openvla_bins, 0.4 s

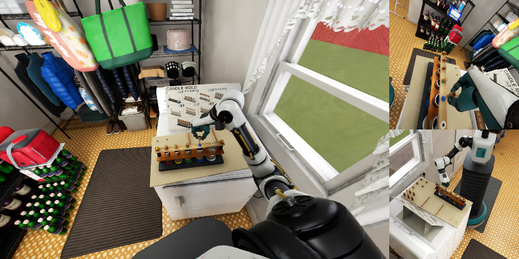R 24 34 592, 0 72 70, -94 -23 24, 2, tips 16 35 124, 16 59 125, 7 45 63, -10 43 56, -22 42 51. Base. Head -26 43. Camera 1556, -1 -72 -69

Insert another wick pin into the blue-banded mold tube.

129 148 146 127 127 128 0 128 128 128 128 128 128 128 128 128 128 128 128 128 128 128 128 128 128 128 128
